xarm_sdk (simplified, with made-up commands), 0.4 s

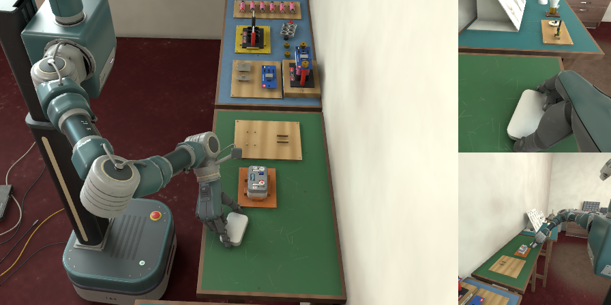R 499 -310 14, 54 -12 -84, -20 -98 1, 61, tips 15 -6 124, 15 97 126, 6 44 74, -10 40 66, -21 39 60. Base. Camera 580 -992 1049, -9 67 -74, 99 13 0
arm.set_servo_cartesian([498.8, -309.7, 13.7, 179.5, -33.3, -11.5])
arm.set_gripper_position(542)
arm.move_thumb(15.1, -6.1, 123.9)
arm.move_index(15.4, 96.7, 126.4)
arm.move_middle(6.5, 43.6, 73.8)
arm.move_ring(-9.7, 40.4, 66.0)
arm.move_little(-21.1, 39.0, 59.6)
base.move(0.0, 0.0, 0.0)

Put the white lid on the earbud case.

arm.set_servo_cartesian([498.9, -309.6, 13.5, 179.6, -33.3, -11.5])
arm.set_gripper_position(388)
arm.move_thumb(15.1, 9.0, 127.1)
arm.move_index(15.3, 85.0, 128.1)
arm.move_middle(6.5, 43.7, 69.7)
arm.move_ring(-9.6, 40.4, 62.1)
arm.move_little(-20.1, 39.0, 56.2)
